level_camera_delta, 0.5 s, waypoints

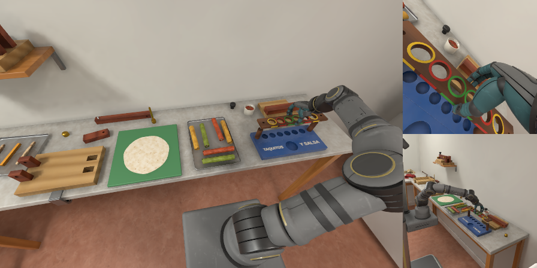R 411 500 512, 0 100 0, -17 0 99, 48, tips 13 8 104, 18 69 105, 3 69 105. Base. Head -10 50. Camera 630, 0 77 64, 100 0 0

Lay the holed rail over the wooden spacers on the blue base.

R500513500500499500486t502528494i500482497m500489498 B500500500 E500500
